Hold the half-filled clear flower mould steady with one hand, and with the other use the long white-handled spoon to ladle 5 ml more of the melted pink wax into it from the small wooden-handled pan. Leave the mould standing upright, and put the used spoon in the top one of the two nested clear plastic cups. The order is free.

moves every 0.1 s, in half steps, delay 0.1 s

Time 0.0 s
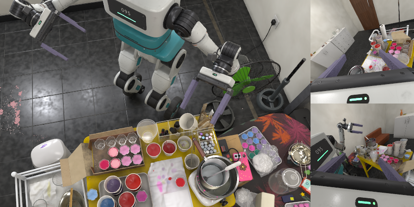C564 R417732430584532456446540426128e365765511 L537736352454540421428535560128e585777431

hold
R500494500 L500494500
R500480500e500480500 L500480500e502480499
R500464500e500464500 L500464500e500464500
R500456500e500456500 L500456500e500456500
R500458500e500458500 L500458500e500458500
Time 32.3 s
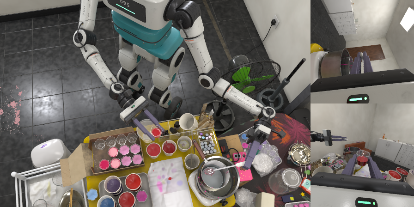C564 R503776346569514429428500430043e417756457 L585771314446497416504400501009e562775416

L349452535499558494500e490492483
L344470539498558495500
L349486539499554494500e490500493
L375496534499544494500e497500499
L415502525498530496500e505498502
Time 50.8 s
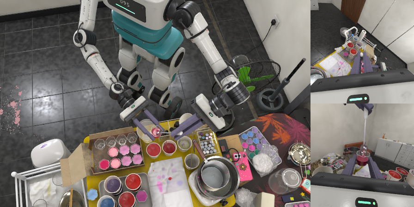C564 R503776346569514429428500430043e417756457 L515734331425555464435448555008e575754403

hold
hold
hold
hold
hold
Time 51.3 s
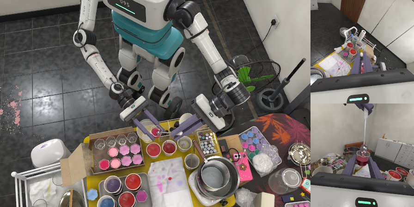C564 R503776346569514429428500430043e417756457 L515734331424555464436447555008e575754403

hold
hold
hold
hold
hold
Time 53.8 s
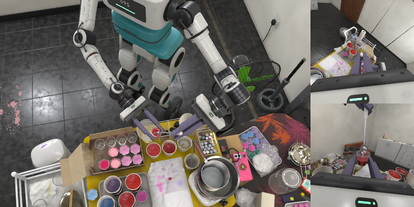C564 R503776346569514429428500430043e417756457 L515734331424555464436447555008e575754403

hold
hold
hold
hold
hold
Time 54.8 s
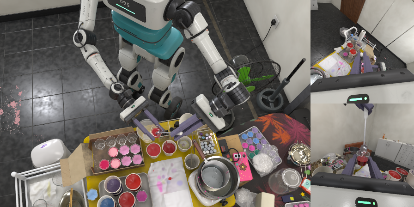C564 R503776346569514429428500430043e417756457 L515734331424555464436447555008e575754403

hold
hold
hold
hold
hold
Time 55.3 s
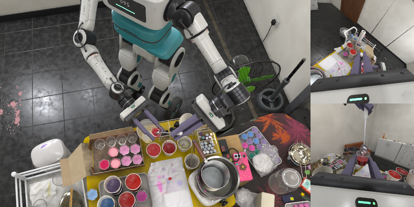C564 R503776346569514429428500430043e417756457 L515734331424555464436447555008e575754403

hold
hold
hold
hold
hold
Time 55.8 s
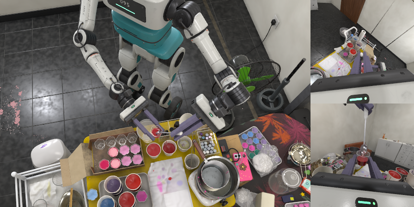C564 R503776346569514429428500430043e417756457 L515734331424555464436447555008e575754403

hold
hold
hold
hold
hold
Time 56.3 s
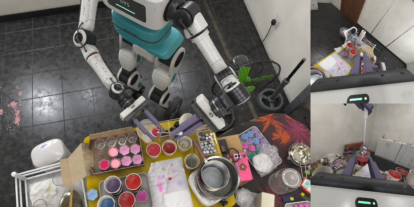C564 R503776346569514429428500430043e417756457 L515734331424555464436447555008e575754403

hold
hold
hold
hold
hold
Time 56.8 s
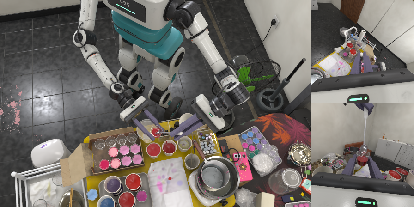C564 R503776346569514429428500430043e417756457 L515734331424555464436447555008e575754403

hold
hold
hold
hold
hold
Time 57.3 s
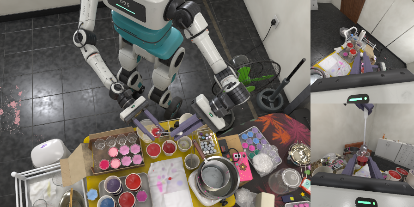C564 R503776346569514429428500430043e417756457 L515734331424555464436447555008e575754403

hold
hold
hold
hold
hold
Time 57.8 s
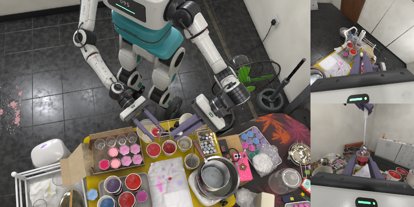C564 R503776346569514429428500430043e417756457 L515734331424555464436447555008e575754403

hold
hold
hold
hold
hold
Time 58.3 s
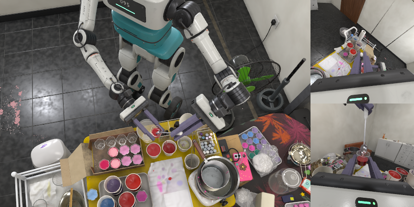C564 R503776346569514429428500430043e417756457 L515734331424555464436447555008e575754403

hold
L503478497501500502500
L516458491502496505500
L564466476505478506500
L614488460506458508500
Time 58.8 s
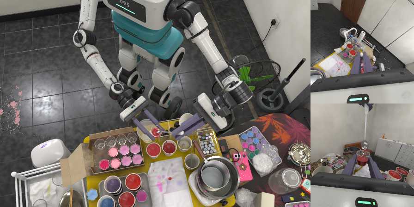C564 R503776346569514429428500430043e417756457 L521728328426553460433444549008e577751402

L643512452503448507500e510526528
L652532447502442505500e502536530
L650552448503436501500e499542538
L645570453501434497500e495546542
L630588457500436491500e487552545
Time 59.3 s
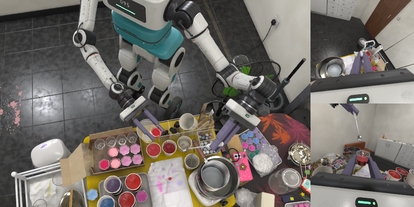C564 R503776346569514429428500430043e417756457 L562739315455552427420440507008e578760412

L608600463501442488500e480552544
L565602473501460488500e475550542
L522602486501480487500e471546539
L494600492501492487500
L483592497502498490500
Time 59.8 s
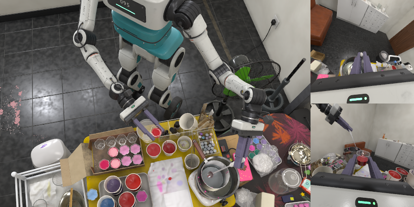C564 R503776346569514429428500430043e417756457 L576766308485555418416449481008e571773423

L484576498503498492500
L493560499501500497500
L520554504494500525500
L549552511488500556500
L564538515482500578500e484510503
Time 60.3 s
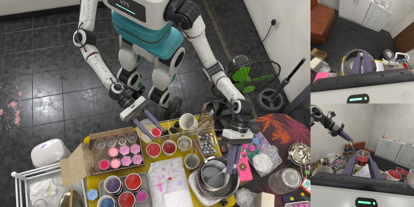C564 R503776346569514429428500430043e417756457 L577783309480552417422440482008e567779430

L566522516478500589500e488498479
L551518512480500588500e494488468
L529518507481498581500
L517520503484498573500
L507474501489502549500
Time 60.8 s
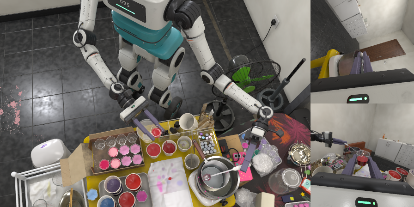C564 R503776346569514429428500431043e417756457 L591790312455502411497400500008e566776421

L496408500497506519500
L455386503502524499500e507492492
L404406506502548495500e518470468
L371434505500562496500
L354454511499568494500
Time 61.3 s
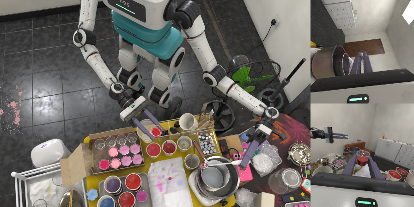C564 R503776346569514429428500431043e417756457 L577767313434498425503400500008e569770415

L345472517497568493500
L345486521497566493500e480452430
L357486523494558487500e470460437
L374474521486548478500e483464457
L411460522476530465500e509480490
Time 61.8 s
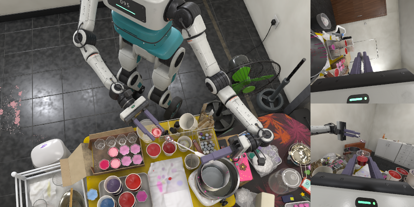C564 R503776346569514429428500430043e417756457 L533758318403506478492401507008e566758399

L453448521464512455500
L467440528458504451500
L461438535456500450500
L455440537456500450500
L457442537457500453500
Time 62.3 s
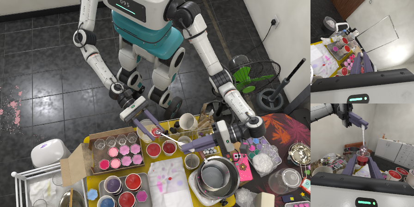C564 R503776346569514429428500430043e417756457 L522744325412539475454421539008e572758404

L467452530466500463500e514484498
L479468521478502475500
L487482510487502486500
L495492504
hold
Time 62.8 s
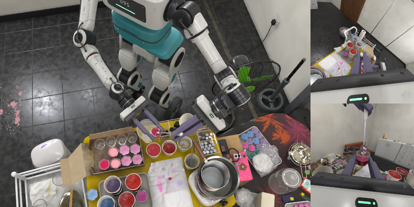C564 R503776346569514429428500430043e417756457 L515734331425555464435448555008e575754403

hold
hold
hold
hold
hold
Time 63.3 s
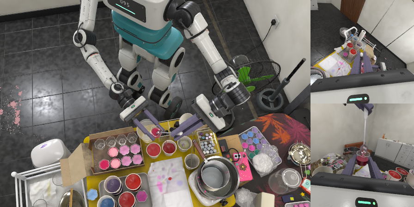C564 R503776346569514429428500430043e417756457 L515735331424555464436447556008e575754403

hold
hold
hold
hold
hold
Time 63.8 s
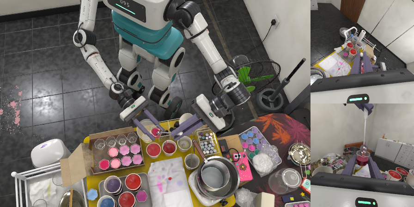C564 R503776346569514429428500430043e417756457 L515735331424555464436447556008e575754403

hold
hold
hold
hold
hold
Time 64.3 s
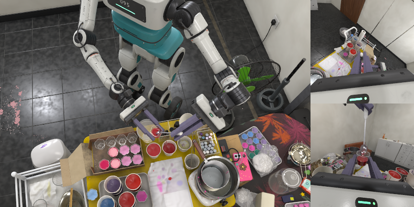C564 R503776346569514429428500430043e417756457 L515735331424555464436447556008e575754403

hold
hold
hold
hold
hold
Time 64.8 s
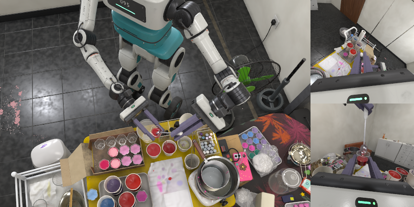C564 R503776346569514429428500430043e417756457 L515735331424555464436447556008e575754403

hold
hold
hold
hold
hold
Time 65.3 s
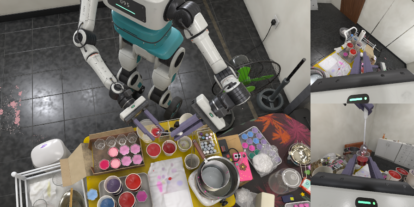C564 R503776346569514429428500430043e417756457 L515735331424555464436447556008e575754403

hold
hold
hold
hold
hold
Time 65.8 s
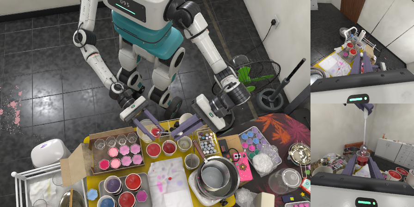C564 R503776346569514429428500430043e417756457 L515735331424555464436447556008e575754403

hold
hold
hold
hold
hold
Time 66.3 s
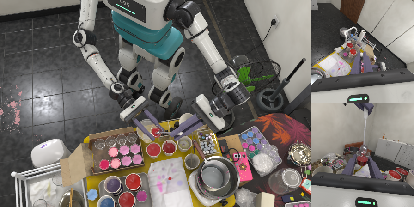C564 R503776346569514429428500430043e417756457 L515735331424555464436447556008e575754403

hold
hold
hold
hold
hold
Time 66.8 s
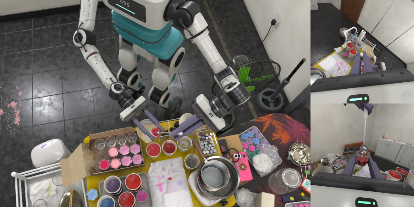C564 R503776346569514429428500430043e417756457 L515735331424555464436447556008e575754403

hold
hold
hold
hold
hold
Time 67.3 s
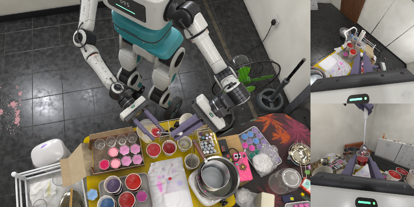C564 R503776346569514429428500430043e417756457 L515735331424555464436447556008e575754403

hold
hold
hold
hold
hold
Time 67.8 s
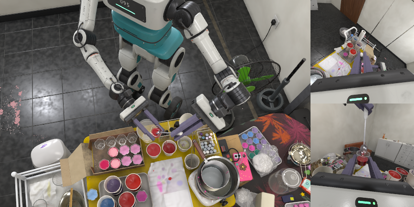C564 R503776346569514429428500430043e417756457 L515735331424555464436447556008e575754403

hold
hold
hold
hold
hold
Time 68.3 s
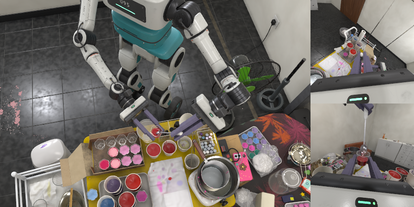C564 R503776346569514429428500430043e417756457 L515735331424555464436447556008e575754403

hold
hold
hold
hold
hold
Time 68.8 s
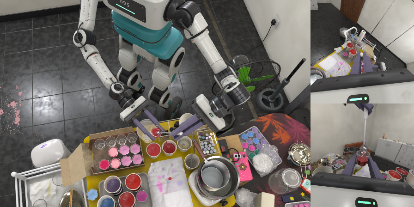C564 R503776346569514429428500430043e417756457 L515735331424555464436447556008e575754403

hold
hold
hold
hold
hold
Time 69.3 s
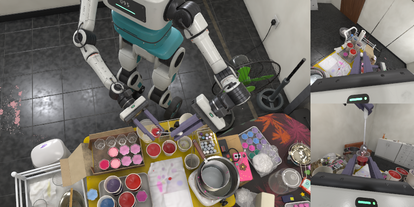C564 R503776346569514429428500430043e417756457 L515735331424555464436447556008e575754403

hold
hold
hold
hold
hold
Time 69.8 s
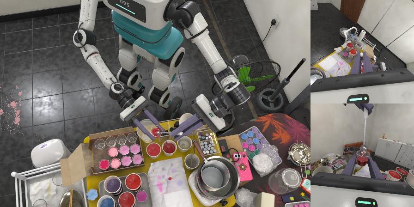C564 R503776346569514429428500430043e417756457 L515735331424555464436447556008e575754403

hold
hold
hold
hold
hold
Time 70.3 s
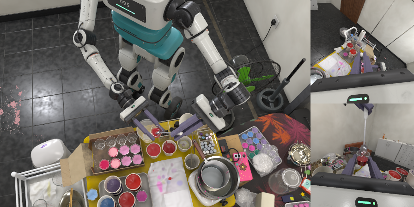C564 R503776346569514429428500430043e417756457 L515735331424555464436447556008e575754403

hold
hold
hold
hold
hold
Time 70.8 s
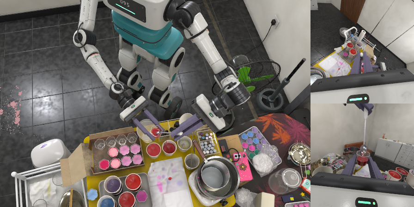C564 R503776346569514429428500430043e417756457 L515735331424555464436447556008e575754403

hold
hold
hold
hold
hold
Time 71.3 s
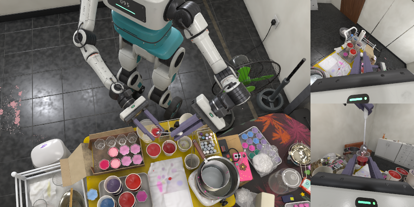C564 R503776346569514429428500430043e417756457 L515735331424555464436447556008e575754403

hold
hold
hold
hold
hold
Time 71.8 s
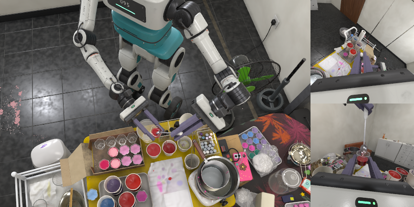C564 R503776346569514429428500430043e417756457 L515735331424555464436447556008e575754403

hold
hold
hold
hold
hold
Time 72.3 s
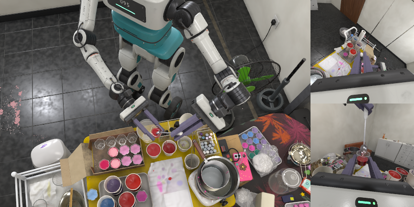C564 R503776346569514429428500430043e417756457 L515735331424555464436447556008e575754403

L503476497501500502500
L516458491504496505500
L564468476505478506500
L614488460504458509500e513510518
L641510452503448507500e508526527
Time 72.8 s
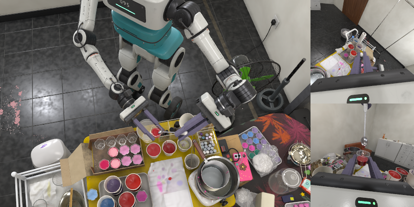C564 R503776346569514429428500430043e417756457 L525728327427553457432443546008e578752404

L650532448504442505500
L650552448503436501500
L647570452501434497500
L632588456500436491500
L608600463500442489500e476556544
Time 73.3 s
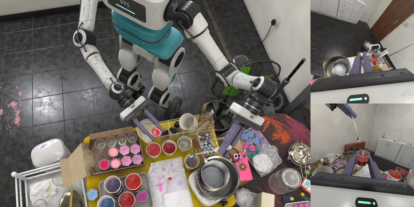C564 R503776346569514429428500430043e417756457 L565741313460552425419441502008e578763414

L566604475501460487500e470554540
L522604486501480487500e471548537
L496600491501492488500e471542537
L485592496502496490500
L484574498502498490500
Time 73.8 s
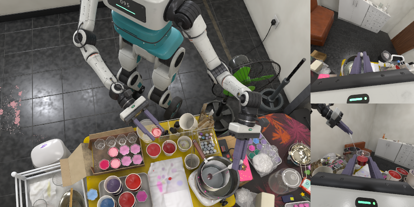C564 R503776346569514429428500430043e417756457 L575771308486556418415451480008e570775424

L491558500501500497500
L520554504494500527500
L549552511488500556500
L564540515482500578500e486508504
L568522515480500588500e491496480
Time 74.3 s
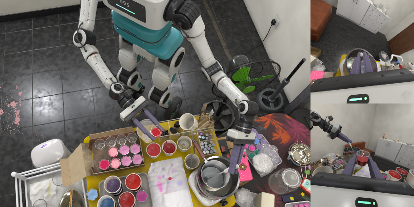C564 R503776346569514429428500430043e417756457 L583786310469541414438423485008e566779429

L551516512479500586500e496490467
L529518507481498581500e497486464
L517520503483498575500e503480462
L507474501490502551500e501486478
L494410501497506519500e497502499
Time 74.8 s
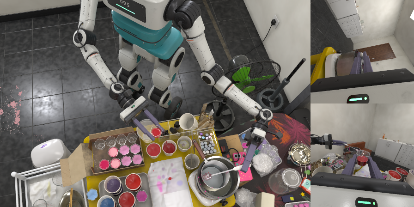C564 R503776346569514429428500430043e417756457 L591789312455498411502400501008e566775420

L455386503502524499500e509492496
L404406506501548493500e525468473
L372434507499562494500e524454452
L354456511499568494500e512448440
L345472517498568495500e497450434
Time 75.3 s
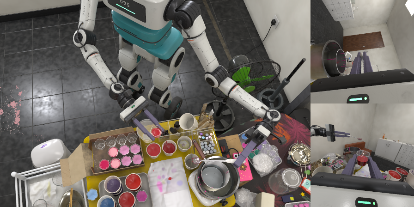C564 R503776346569514429428500430043e417756457 L565763313421499439501400500008e570767411

L345484521498566495500e481452434
L357484523494558487500
L376476521486548478500e484464459
L411462522476530465500e509482490
L453448521464512455500
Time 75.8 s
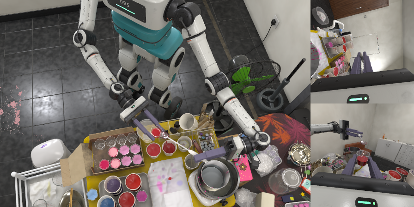C564 R503776346569514429428500430043e417756457 L530756319402513482485402513008e567758400

L467440528457502449500
L461438535455500448500
L455438537456500452500
L459442536458500455500e517488503
L466452531466502463500e514482496
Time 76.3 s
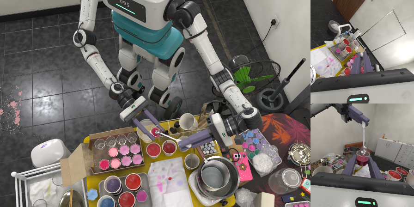C564 R503776346569514429428500430043e417756457 L520741327416546472446429545008e573757404

L476466520478502475500e510482493
L487480510487502486500
hold
L500498500498500501500
L500500500
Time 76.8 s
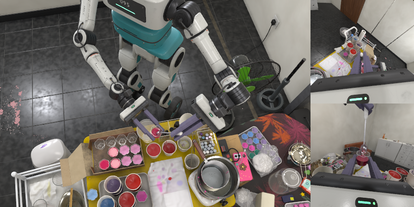C564 R503776346569514429428500430043e417756457 L515734331424555464436448556008e575754403

hold
hold
hold
hold
hold
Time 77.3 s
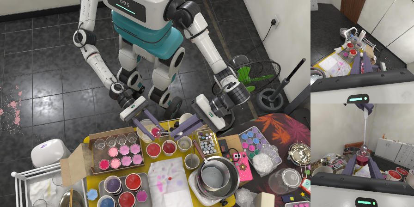C564 R503776346569514429428500430043e417756457 L515734331424554464436447556008e575755403

hold
hold
hold
hold
hold
